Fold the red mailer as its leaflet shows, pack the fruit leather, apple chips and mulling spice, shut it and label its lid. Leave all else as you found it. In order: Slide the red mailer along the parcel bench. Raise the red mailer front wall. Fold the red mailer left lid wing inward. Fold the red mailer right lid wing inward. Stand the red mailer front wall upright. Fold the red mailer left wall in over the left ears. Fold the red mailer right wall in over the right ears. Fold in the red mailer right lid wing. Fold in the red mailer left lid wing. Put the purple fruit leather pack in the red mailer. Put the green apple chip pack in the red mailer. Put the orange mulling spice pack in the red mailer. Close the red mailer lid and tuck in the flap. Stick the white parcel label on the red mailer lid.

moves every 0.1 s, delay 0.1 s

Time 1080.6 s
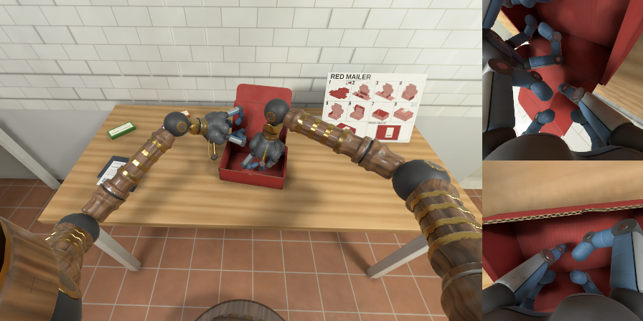C549 R523674396489599500452495587015t500500679i534500632m500534632r466500632e608605328 L502647423576549543458587474016t500502679i534500632m500466632r465500632e388642312

Rt500489506r500500499 L473497494500519501500
Rt500486507 L471498502501520500500
Rt500487507 L473499508501520499500t500500501
Rt500492504 L477500512500518498500t500500501
Rr500500501 L483500514500514498500t500500501
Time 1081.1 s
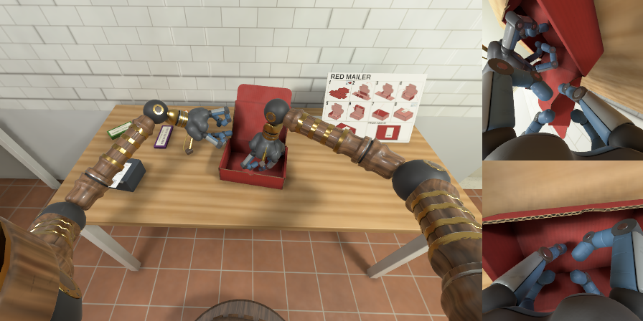C549 R523674396489599500452495587016t500499679i534500632m500534632r466500631e609605328 L488646420586549515452587492015t500500678i534500632m500466632r465500632e383633318

L491500509500508498500t500501501e505487517
Rt500493504 L498499503t500501500
Rt500493504 Lt500501500
Lt500501500
Rt500494504 L502499499500499501500t500499499
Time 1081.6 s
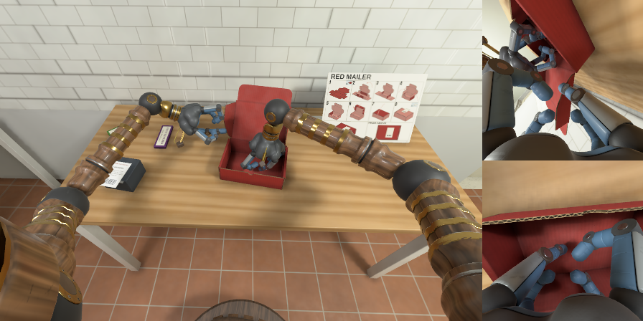C549 R523674396489599500452495587014t500500678i534500632m500534632r466500632e609605327 L483646423588547503453588498016t500502680i534500632m500466632r465500632e384628324

L505498495498495503500
Rt500493504 L510496491497491505500t500498499
Rt500492504 L516497489496487504500
Rt500491504 L521498489496484501500t500498499
L523500492497484499500t500498499
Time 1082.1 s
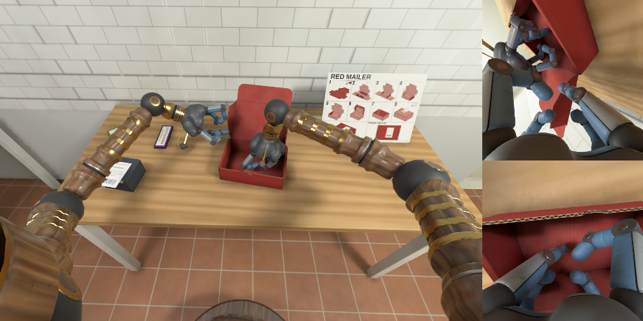C549 R523674396489599499452495587013t500501678i534500632m500534632r466500632e609605327 L487645420585552512449585488016t500501679i534500632m500466632r465500632e381629320

Rt500491505r500499500 L524501496498485500500e501509492
L524501501499486501500e503504499
L522502505500486502500
Rt500490505 L519504510500486503500
Rt500491504r499500500 L516504512500488502500
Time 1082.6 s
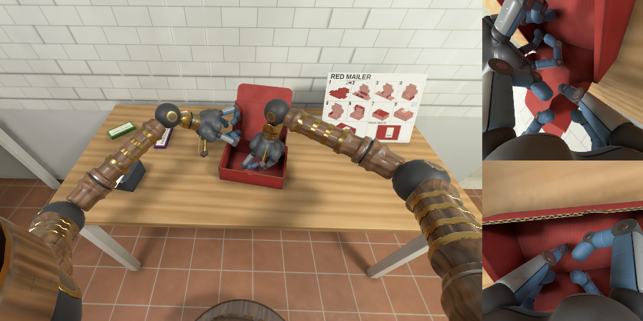C549 R523674396489599500452495587013t500502678i534500632m500534632r466500632e609605328 L499646420577554534455584471015t500500679i534500632m500466632r465500632e382634316

L509502508501493501500
hold
Rt500490505 L500499500500499500500
Lt500498499
L500500500
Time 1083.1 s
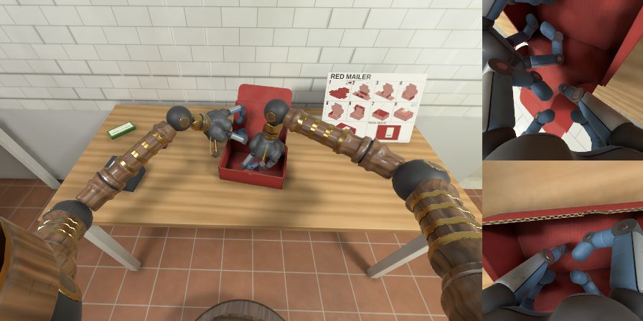C549 R523674396490599500452495587013t500501678i534500632m500534632r466500632e609605328 L503647424572555543457583466015t500501679i534500632m500466632r465500632e386635318

Rt500489505
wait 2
Rt500489505
Rr499500500 Lt500497499
Rt500488506
Rt500490505
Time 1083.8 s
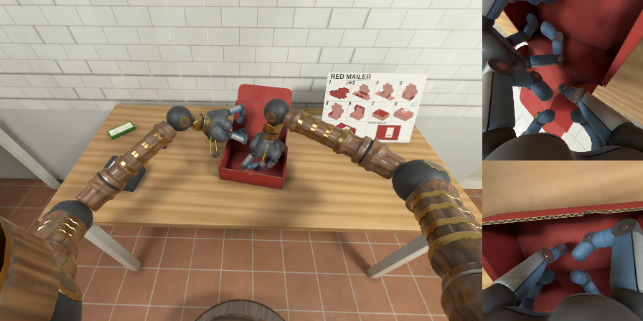C549 R523674396490599500452495587014t500501678i534500632m500534632r466500632e609605328 L503647424572555543457583465015t500500679i534500632m500466632r465500632e386635318

Lt500499499
hold
hold
Rt500491505 Lt500498499
Rt500492505
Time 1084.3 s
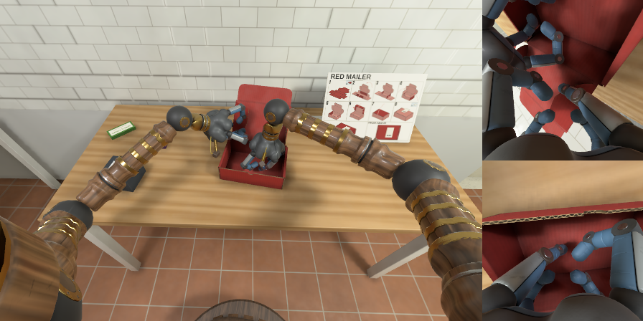C549 R523674396490599500452495587014t500500678i534500632m500534632r465500632e609605328 L503647424572555543457583465015t500501679i534500632m500466632r465500632e386635318

hold
Rt500490505
hold
Rt500491504
Rt500489505 Lt500497498
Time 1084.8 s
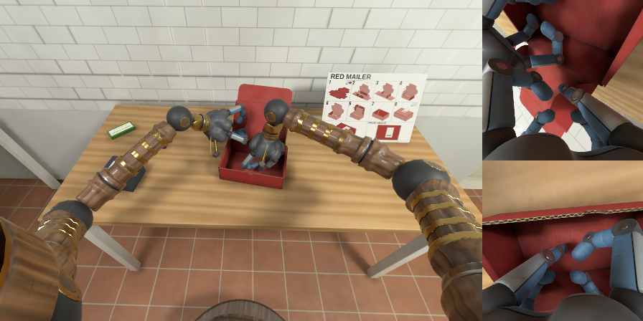C549 R523674396490599500452495587014t500501678i534500632m500534632r465500632e609605328 L503647424572555543457583465015t500500679i534500632m500466632r465500632e386635318

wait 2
Rt500489506 Lt500498499
Rr501500500
Rr501500500
Rt500488506r501500500
Rr499500500
Rt500488505r499500500 L499499499500501500500
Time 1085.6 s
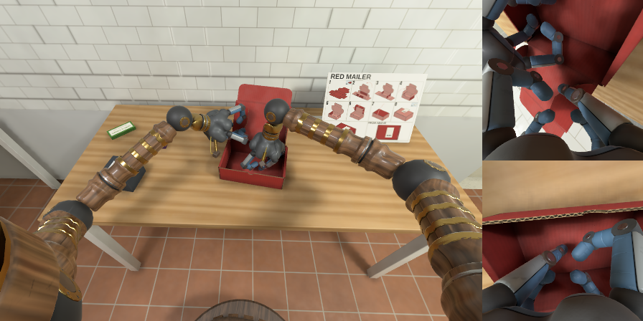C549 R523674396489599500452495587013t500501678i534500632m500534632r466500632e609605328 L503647424572555543457583465014t500500679i534500632m500466632r465500632e386635318

Rt500487506 L492497493501507500500
L484495487501514500500t500499499
L477495488501518500500
Rt500486506 L473496493501519499500e488486503
Rt500488505 L472498500502521497500t500502501e495488508
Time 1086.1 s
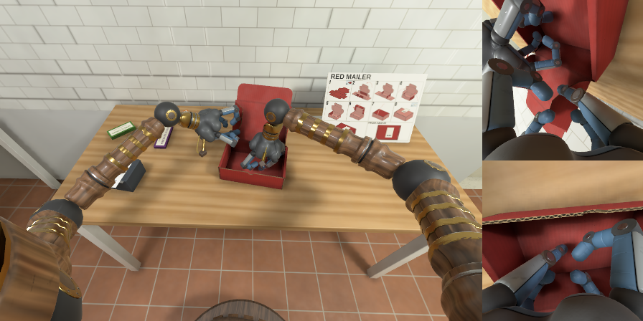C549 R523674396489599500452495587014t500501679i534500632m500534632r465500632e609605328 L496646419579554528451584476012t500498677i534500632m500466632r465500632e381632317

Rt500486506 L473499507502521495500e504489515
Rt500487506 L477501511502518495500e509489520
Rr500499500 L481501512501514496500
L489500508501508497500t500502502
Lt500502502
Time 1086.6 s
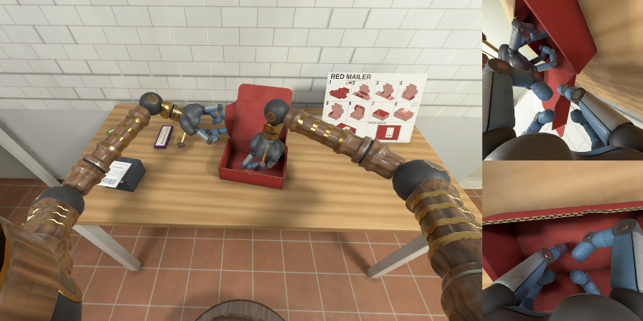C549 R523674396489599500452495587015t500500678i534500632m500534632r465500632e609605327 L483646423588547504453588494014t500499678i534500632m500466632r465500632e382626323

Rt500488506 L501499499500501500500t500502502
Lt500503501
Rr501500500 Lt500502501
L501499500500499501500t500503501
Rr501501500 L506498498501496503500t500502501
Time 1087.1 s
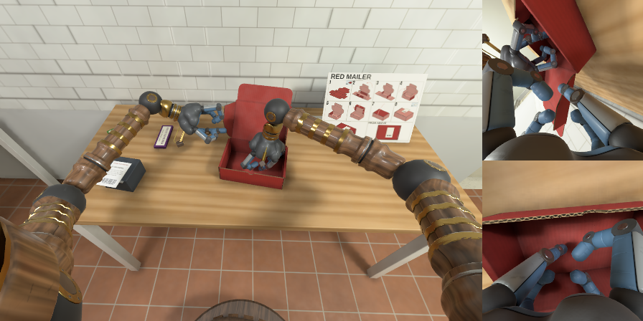C549 R523674396489599500452495587015t500500678i534500632m500534632r466500632e609605327 L483646423588547502453588495015t500500679i534500632m500466632r465500632e383626325

L511497495501491505500t500503501
Rt500488506r499500500 L517498491498486502500t500501500
L521499489496483498500
L524500491496483496500e499517482
L524501496497484496500e502513487
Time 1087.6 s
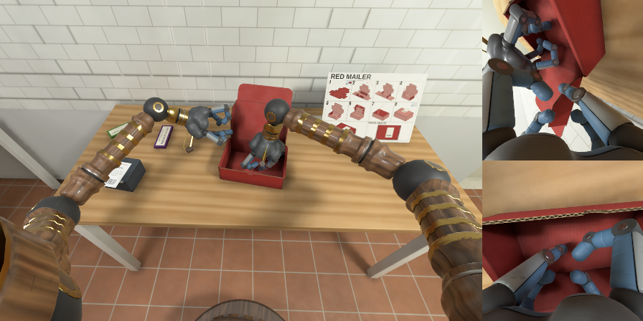C549 R523674396489599500452495587014t500501678i534500632m500534632r466500632e609605327 L491645420584550520454587481016t500502679i534500632m500466632r465500632e380630318

L523502501497485497500t500499500
L521503505497485498500
L519505509497486499500t500498499
L515505512498487499500
L509504508499492499500
